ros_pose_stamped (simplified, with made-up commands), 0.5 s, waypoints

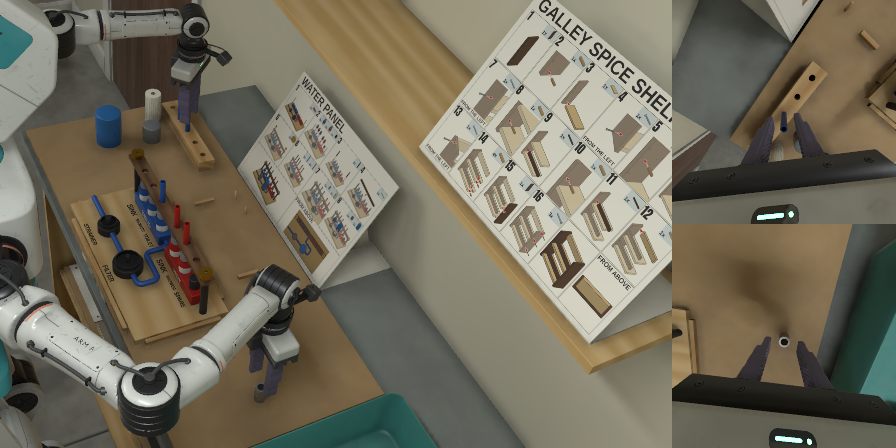R 459 -388 81, 0 0 -100, 2 -100 0, 48. L 617 367 100, 0 0 -100, -70 -71 0, 38. Base. Camera -77 -1211 1452, 44 57 -69, 87 -48 15
right_pose: {position: {x: 0.4586, y: -0.3885, z: 0.0810}, orientation: {x: 1.000, y: 0.008, z: 0.000, w: 0.002}}
right_gripper: {position: 0.0484}
left_pose: {position: {x: 0.6174, y: 0.3669, z: 0.1002}, orientation: {x: -0.925, y: 0.381, z: 0.001, w: 0.002}}
left_gripper: {position: 0.0376}
base: {forward: 0.0000, left: 0.0000, turn_left: 0.000}

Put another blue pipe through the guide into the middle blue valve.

right_pose: {position: {x: 0.4584, y: -0.3886, z: 0.0812}, orientation: {x: 1.000, y: 0.008, z: 0.000, w: 0.002}}
left_pose: {position: {x: 0.6178, y: 0.3669, z: 0.0990}, orientation: {x: -0.925, y: 0.381, z: 0.000, w: 0.001}}
left_gripper: {position: 0.0000}
base: {forward: -0.0001, left: 0.0000, turn_left: 0.000}
